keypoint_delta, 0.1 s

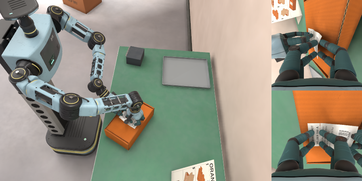R -8 1116 561, 1 100 0, -83 1 55, 11, tips 18 -13 131, 19 14 131, -19 14 131, -19 -13 131. L -81 1098 606, 68 58 -45, -49 81 32, 3, tips 18 14 129, 19 -5 127, -19 -6 128, -19 10 129. Base. Camera 1220, 0 82 57, 100 0 0

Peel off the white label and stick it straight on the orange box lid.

R501506499502501498492500504t500494502i500501501m500500500r500495502 L497500501498504502502496499t500501501i500497502m500498502r500501501 B500500500
